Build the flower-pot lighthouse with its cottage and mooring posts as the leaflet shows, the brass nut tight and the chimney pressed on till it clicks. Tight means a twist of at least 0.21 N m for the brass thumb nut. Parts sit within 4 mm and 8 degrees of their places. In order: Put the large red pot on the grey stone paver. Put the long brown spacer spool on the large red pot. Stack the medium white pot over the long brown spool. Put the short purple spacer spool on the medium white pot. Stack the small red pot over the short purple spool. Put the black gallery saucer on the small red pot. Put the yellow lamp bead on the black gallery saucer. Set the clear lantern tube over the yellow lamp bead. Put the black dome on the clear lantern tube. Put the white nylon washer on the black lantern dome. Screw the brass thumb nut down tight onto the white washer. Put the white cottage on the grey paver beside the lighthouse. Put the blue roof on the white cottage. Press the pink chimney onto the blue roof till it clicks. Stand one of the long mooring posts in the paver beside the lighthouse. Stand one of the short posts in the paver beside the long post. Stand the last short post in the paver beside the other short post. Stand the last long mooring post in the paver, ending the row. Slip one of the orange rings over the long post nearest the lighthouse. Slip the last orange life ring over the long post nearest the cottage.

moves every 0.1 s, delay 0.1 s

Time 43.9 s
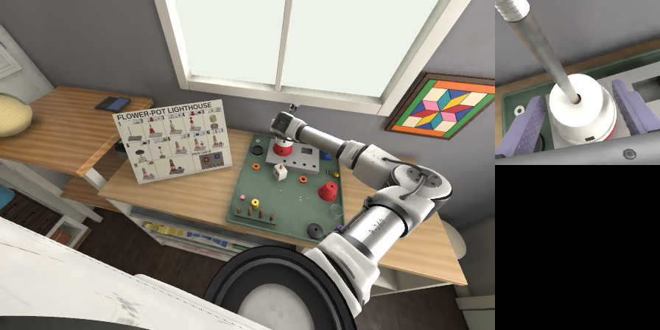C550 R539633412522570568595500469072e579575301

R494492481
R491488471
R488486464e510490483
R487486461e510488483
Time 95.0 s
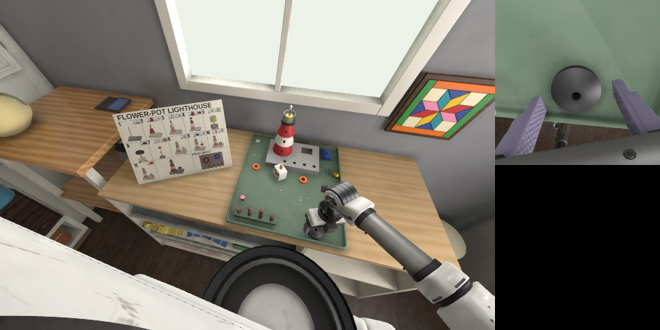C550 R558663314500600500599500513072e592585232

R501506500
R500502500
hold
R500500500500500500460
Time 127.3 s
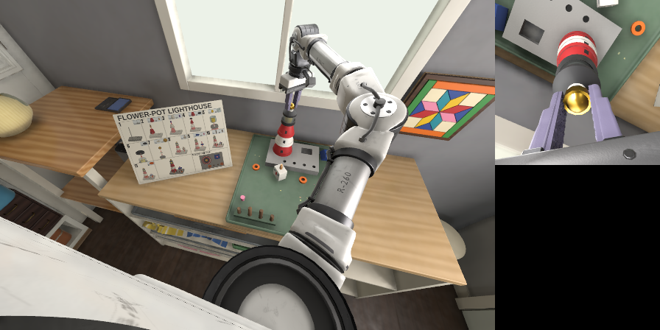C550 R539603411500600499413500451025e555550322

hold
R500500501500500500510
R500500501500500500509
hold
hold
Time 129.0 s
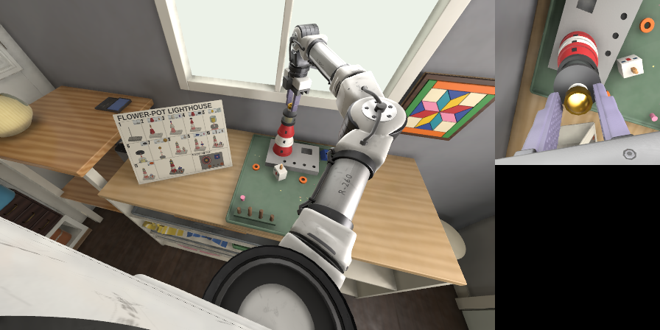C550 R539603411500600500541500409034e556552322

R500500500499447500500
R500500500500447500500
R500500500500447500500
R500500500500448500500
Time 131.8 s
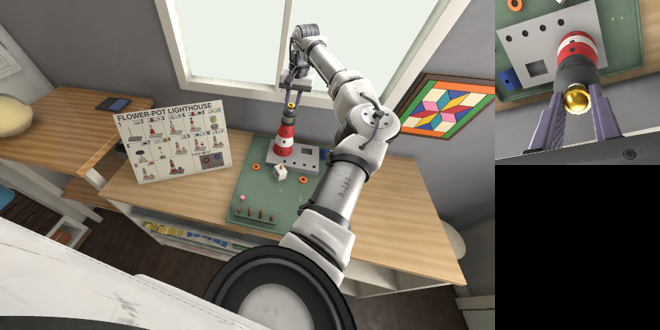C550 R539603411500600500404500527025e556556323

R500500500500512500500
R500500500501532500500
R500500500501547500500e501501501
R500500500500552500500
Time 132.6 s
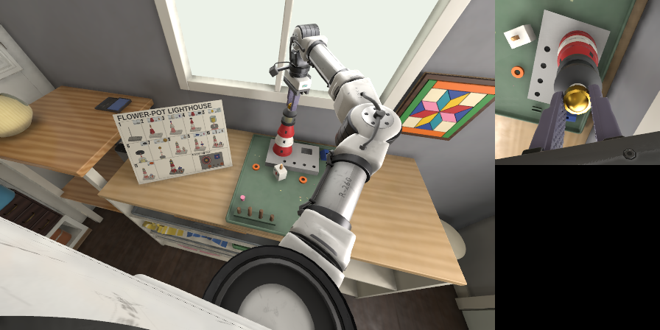C550 R539603411500600500481500598025e556556323

R499500501501553500500
R499500501501553500500
R500500501501553500500
R500500501501553499500
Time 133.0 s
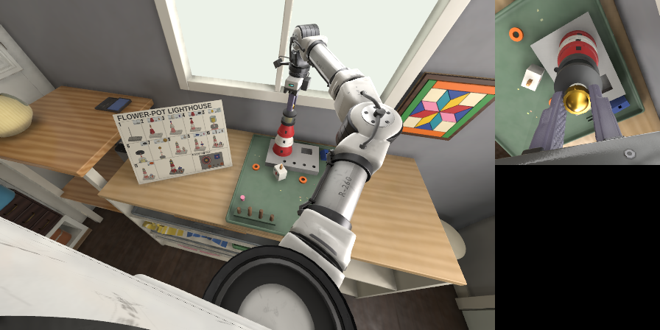C550 R539603411500600499556501583025e556555323

R500500501501553499500
R500500501501552499500
R500500501501552499500
R500500501501553499500
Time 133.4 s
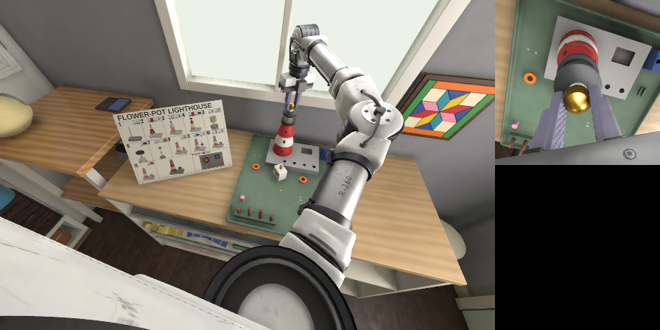C550 R539603411500600499598501520025e556554323

R500500501501553499500e500501501
R500500501501553499500
R500500501501553499500
R501500501501553499500
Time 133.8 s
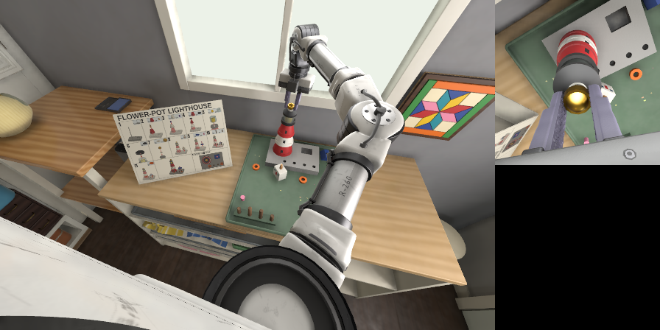C550 R539603411500600500583500444025e556554323

R501500501501553500500
R501500501501553500500
R501500501501553500500
R501500501501553500500
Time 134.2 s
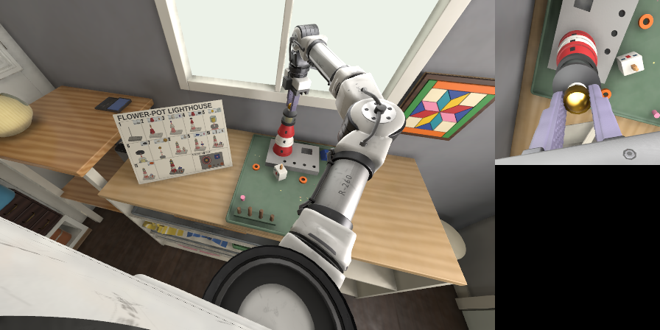C550 R539603411500600500519500402025e556553322

R501500501501553500500
R501500501501553499500
R501500501501553499500
R501500500501553500500
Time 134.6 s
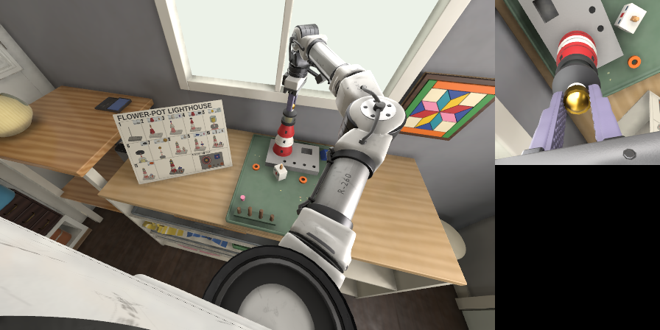C550 R539603411500600499444499417025e555552322

R501500500501541500500
R501500500500520499500
hold
hold
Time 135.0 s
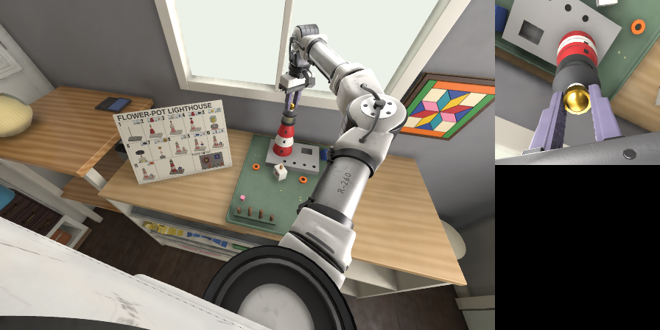C550 R539603411500600500412499452025e555551322

R501500500500500500510
R501500500500500500509
hold
R500500500
R499500500500496500500
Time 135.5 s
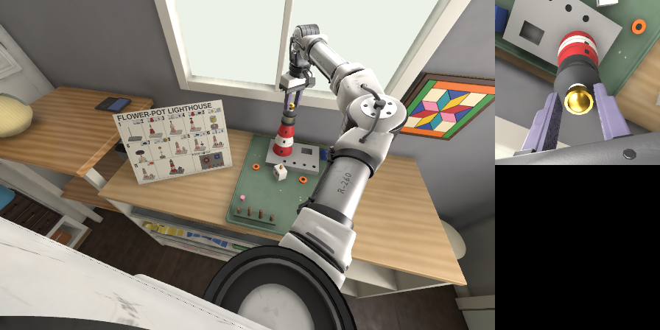C550 R539603411500600500412499452035e555551322

R499500500500478500500
R500500500500459500500
R500500500500449500500
R500500500500447500500
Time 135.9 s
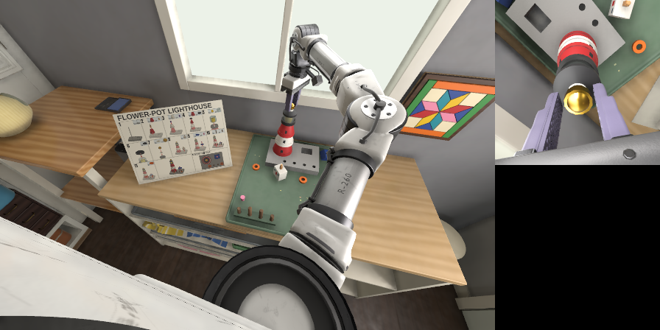C550 R539603411500600500439500421034e555551322

R500500500500447500500
R500500500500448500500
R500501500500448499500
R500500500500447499500
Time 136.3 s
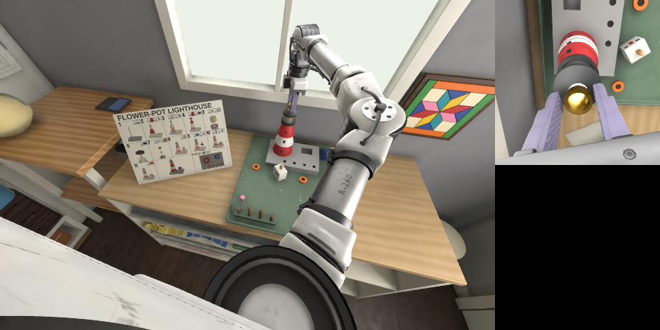C550 R539603411500600500512500401034e556553322

R500500500499447500500
R500500500499447500500
R500500500500447500500
R500500500500447500500
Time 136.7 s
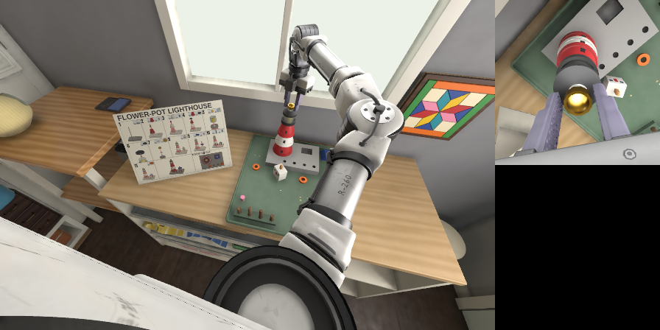C550 R539603411500600500579500439034e555554323

R500500500500448500500
R500500500500448500500
R500500500499447500500
R500500500499447500500
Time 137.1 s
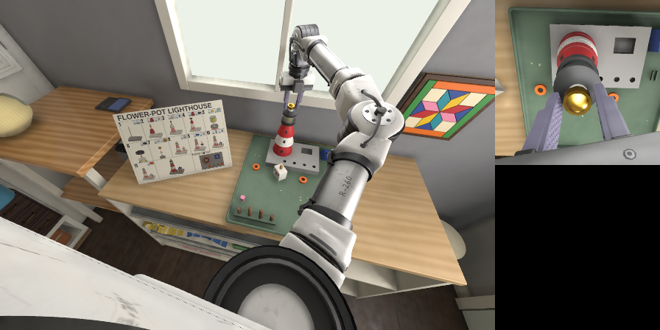C550 R539603411500600500599500513034e556554322

R500500500500447500500
R500500500500447500500
R500500500500448500500
R500500500500448500500
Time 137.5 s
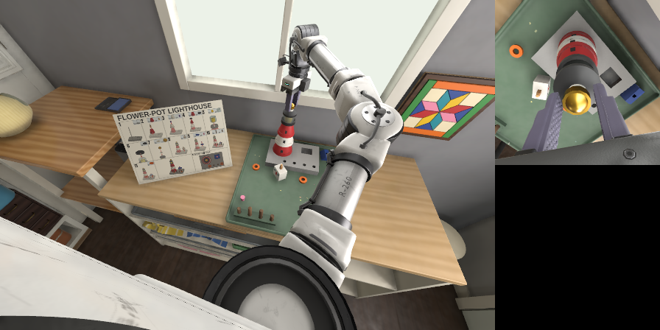C550 R539603411500600500561500579034e556555323

R500500500499447500500
R500500500499447500500
R500500500500447500500
R500500500500447500500
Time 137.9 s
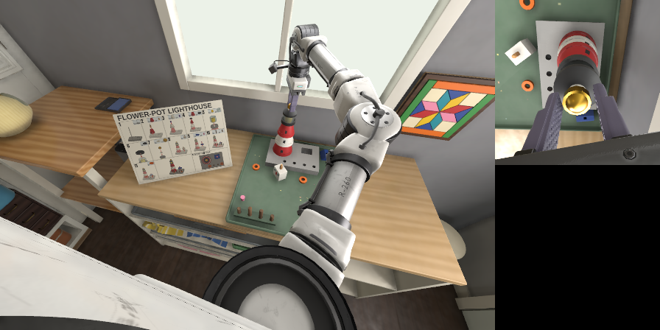C550 R539603411500600500487500599034e556556323

R500500500500448500500
R500500500499448500500
R500500500499447500500
R499500500500450500500
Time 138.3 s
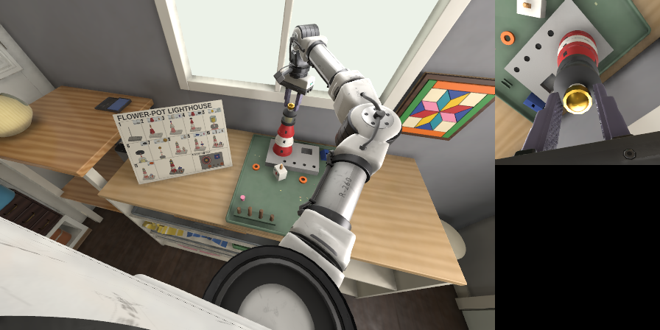C550 R539603411500600500421500561034e556556323

R500500500500469500500
R501500500500489500500
hold
R500501500500500500466
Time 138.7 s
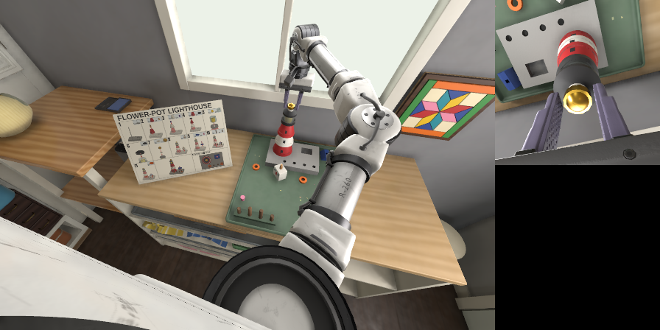C550 R539603411500600500404500528034e556557323

hold
hold
hold
hold
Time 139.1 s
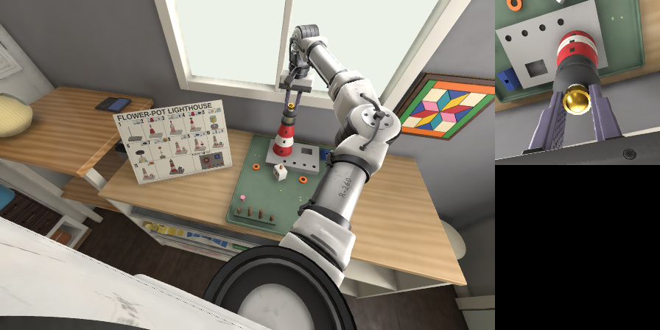C550 R539603411500600500404500528025e556557323

hold
R500499500500504500500
R500500500500522500500
R500500500500542500500
R500500500500551500500
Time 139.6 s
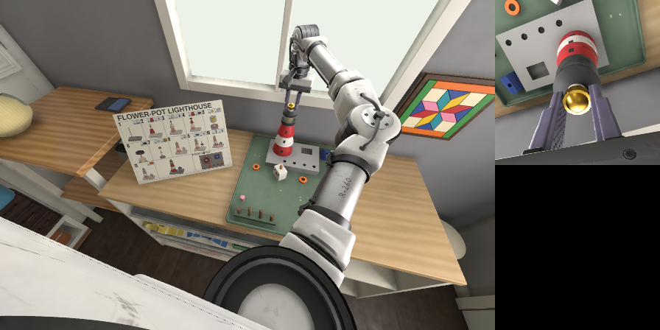C550 R539603411500600500408500540025e556557323

R500500500500552500500
R500500500500553500500
R500500500501553500500e501502501
R500500500501553500500
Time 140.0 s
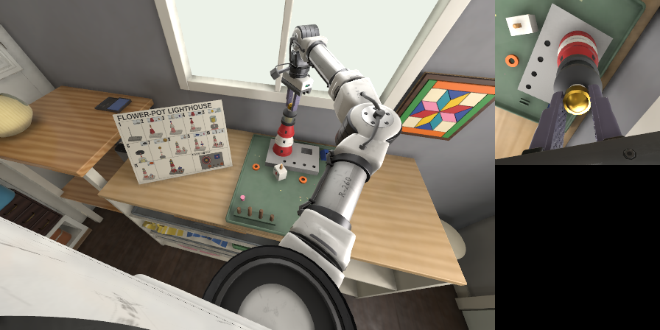C550 R539603411500600500462500593025e556556323

R500500500501553500500
R500500501501553500500
R500500501501552499500
R500499501501552499500
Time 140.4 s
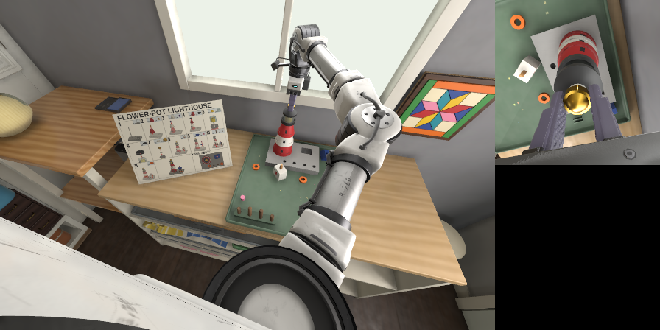C550 R539603411500600499539501592025e556556323

R500499501501553500500
R500499501501553500500
R500499501501553499500
R500499501501553499500
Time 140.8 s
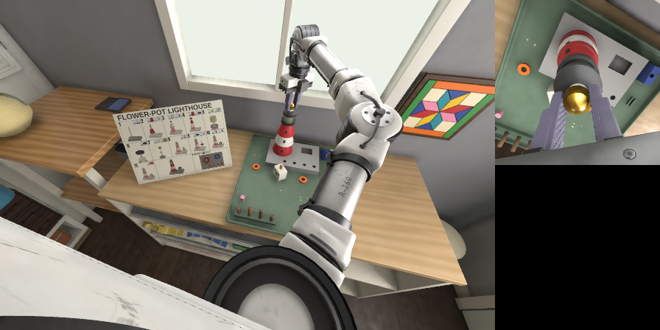C550 R539603411500600499593501538025e556555323

R500499501501553499500
R500499501501553499500
R500499501501553499500
R501499501501553499500
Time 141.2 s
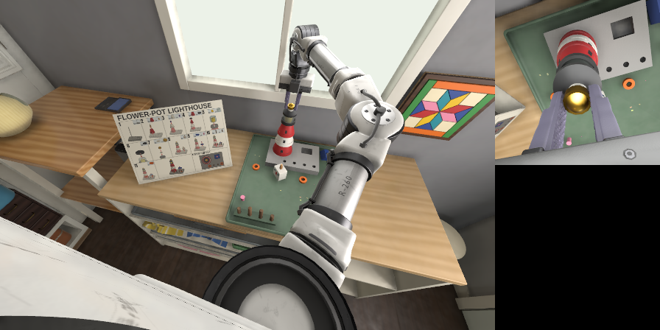C550 R539603411499600499592500461025e556554323

R501499501501552499500
R501499501501552499500
R501499501501553499500
R501499501501553499500
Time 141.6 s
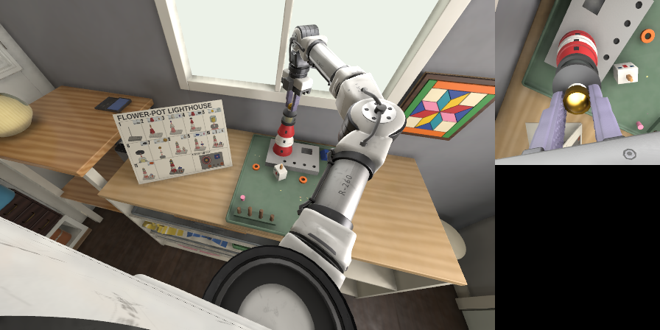C550 R539603411500600500538500408025e556553322

R501499501501553500500
R501499501501553500500
R501499501501553500500e500499501
R501499500501553500500
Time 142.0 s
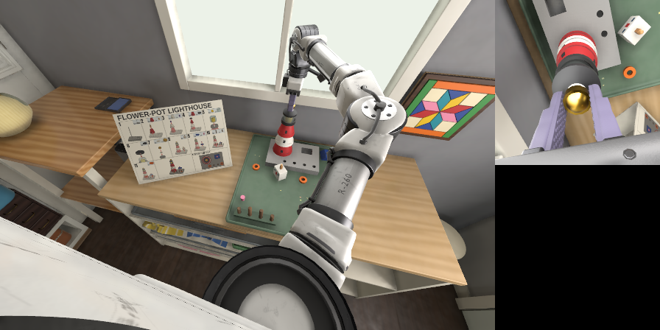C550 R539603411500600500461499408025e555552322

R501499500501549500500
R501499500500531499500
R500499500500512499500
hold
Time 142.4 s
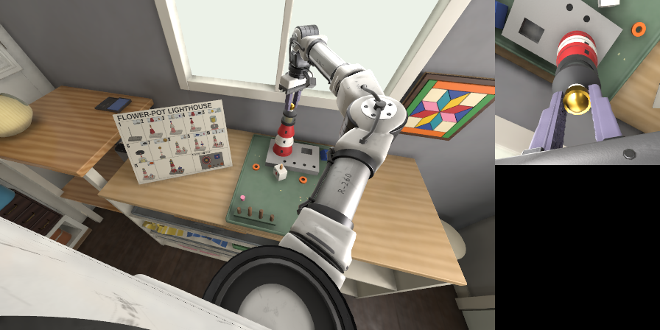C550 R539603411500600499413499450025e555551322

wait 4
R501498500
hold
hold
R500498500500500500510
R500498500500500500509
hold
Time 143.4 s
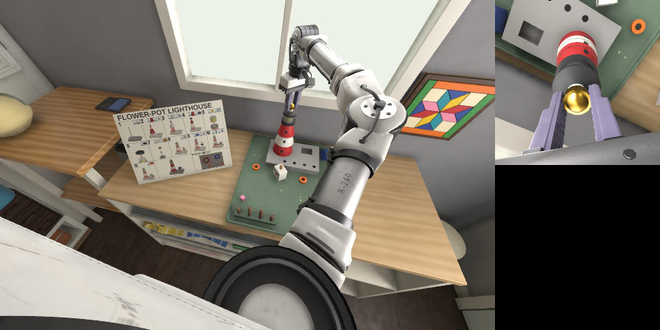C550 R539603411500600499412499452025e555551322

hold
hold
R500501500
R500501499500488500500
R500500499500467500500
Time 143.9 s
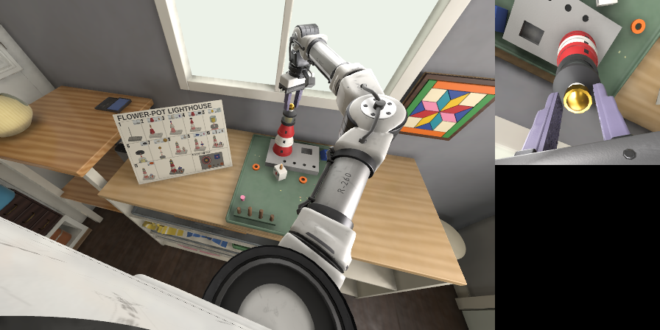C550 R539603411500600500412500452034e555551322

R500500500500453500500
R500500501500448500500
R500500500500447500500
R500500500500447500500
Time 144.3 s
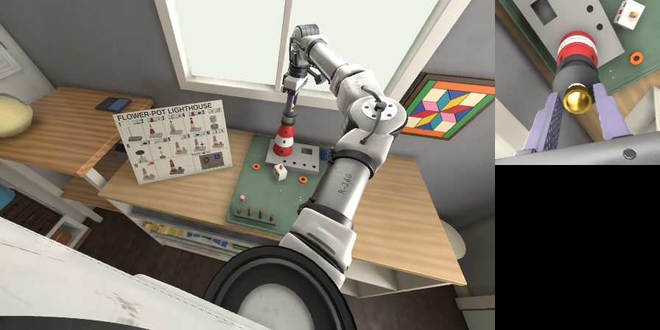C550 R539603411500600500455500411034e555552322

R500501500500447499500
R500500500500447499500
R500500500499448500500
R500500500499448500500
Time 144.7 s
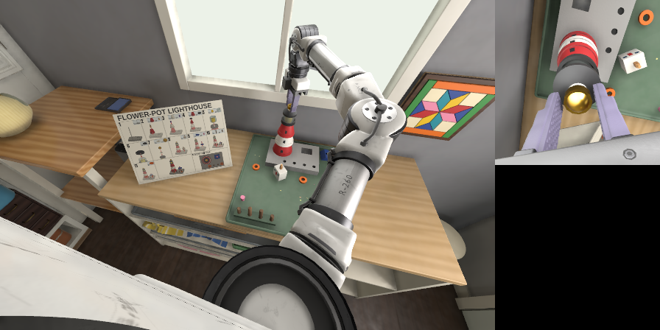C550 R539603411500600500532500405034e556553322

R500500500500447500500
R500500500500447500500
R500500500500447500500
R500500500500447500500
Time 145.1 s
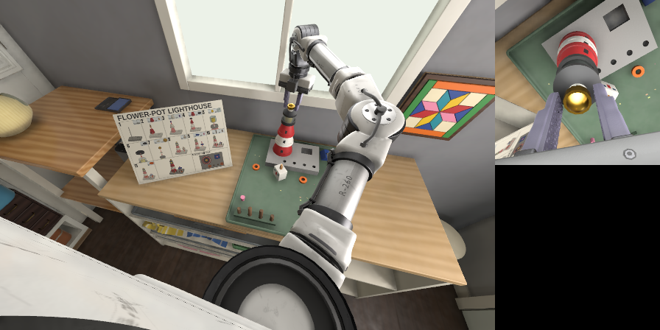C550 R539603411500600500589500455034e556554323

R501500500499448500500
R500500500499448500500
R500500500500447500500
R500500500500447500500
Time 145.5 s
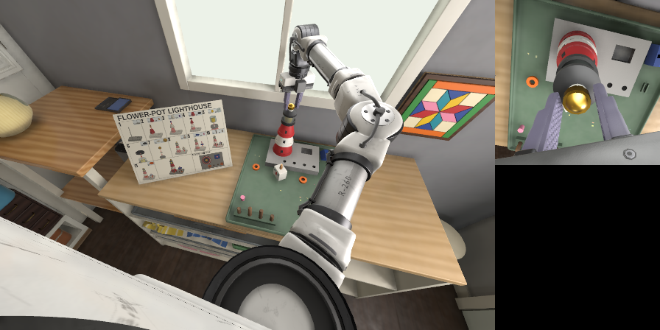C550 R539603411500600500595500531034e556555323

R500500500500447500500
R500500500500447500500
R500500500500448500500
R500500500499448500500
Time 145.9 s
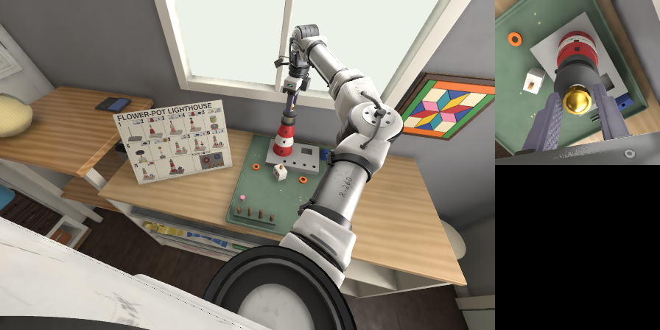C550 R539603411500600500544500590034e556556323

R500500500499447500500
R500500500500447500500
R500500500500447500500
R500500500500447500500
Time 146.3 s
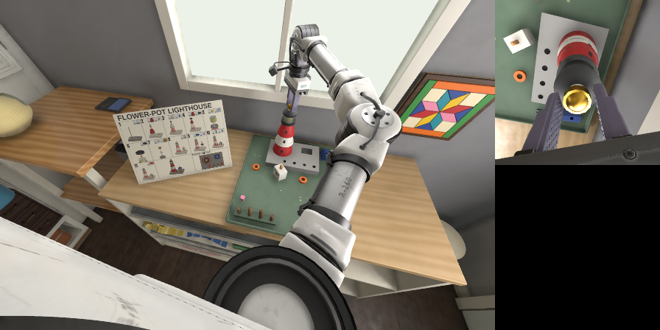C550 R539603411500600500468500595034e556556323

R500500500500447500500
R500500500499448500500
R500500500499459500500
R499500500500480500500
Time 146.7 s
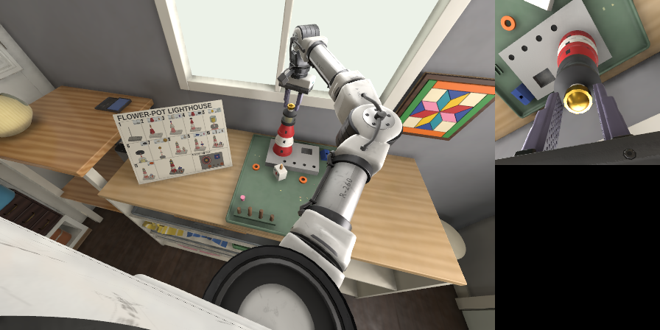C550 R539603411500600500411500545034e556557323

hold
hold
R501500500500500500466
hold
hold
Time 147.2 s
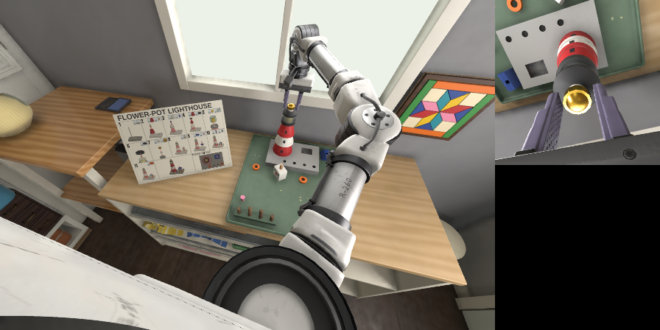C550 R539603411500600500404500528034e556557323

hold
hold
hold
R500500500500512500500
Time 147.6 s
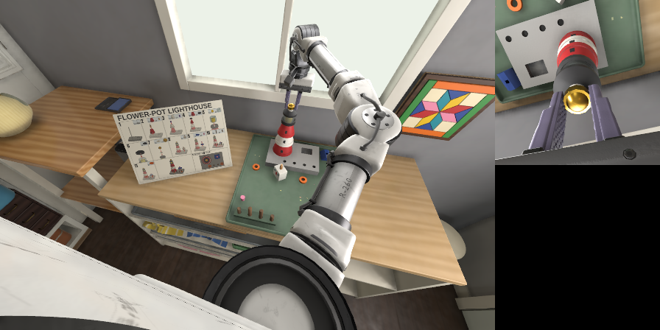C550 R539603411500600500404500528025e556557323

R500500500500534500500
R500500500500549500500
R500500500500553500500
R500500500500554500500
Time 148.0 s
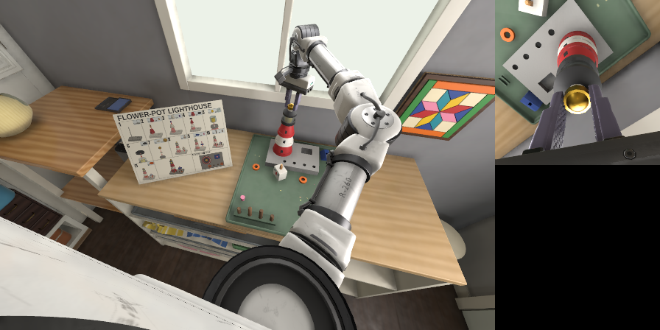C550 R539603411500600500431500572025e556556323

R500500500501554500500e501502501
R500500500501554500500
R500500500501554500500
R500500500501554500500
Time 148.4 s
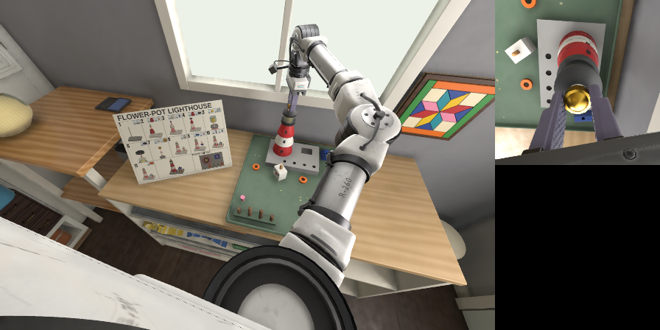C550 R539603411500600500504500600025e556557323

R500500500501554500500
R500500500501554500500
R500500500501554499500
R500500500501554499500
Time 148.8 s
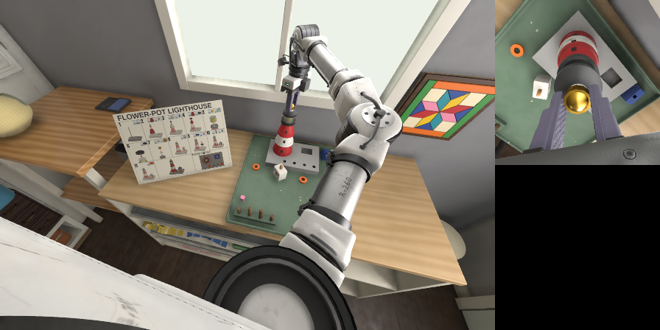C550 R539603411500600500575501566025e556556323

R500500500501554499500
R500500500501554500500
R500500500501554500500
R500500500500554500500
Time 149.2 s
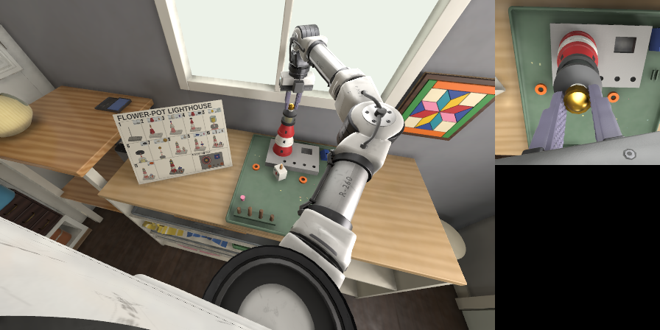C550 R539603411500600500600500492025e556555322

R500500500500554500500
R500500500500554500500
R500500500500554500500
R500500500500554500500
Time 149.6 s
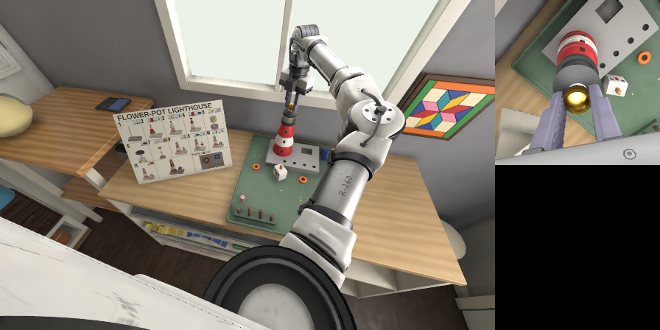C550 R539603411500600500564500423025e556554322

R500500500501554500500
R500500500501554500500
R500500500500554500500
R500500500500543500500
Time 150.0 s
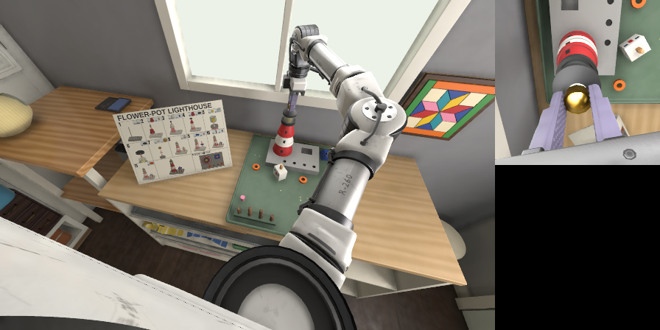C550 R539603411500600500489500401025e556553322

R500500500500521500500
hold
R500500500500501500500
hold
hold
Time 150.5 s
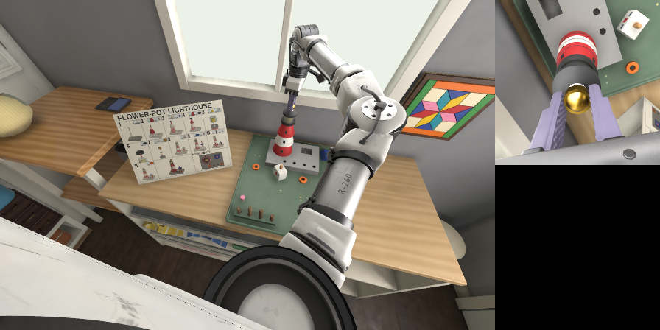C550 R539603411500600500461500408025e555552322

R500500500500518500500
R500500500501537500500e502501499
R500500500501545500500
R500500500500542500500
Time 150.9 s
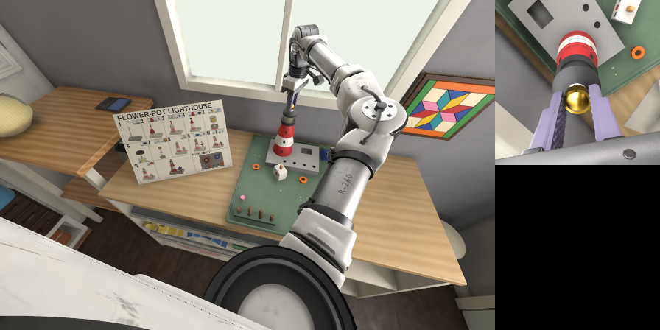C550 R539603411500600500432500426025e556552322

R500500500500527500500
hold
hold
hold
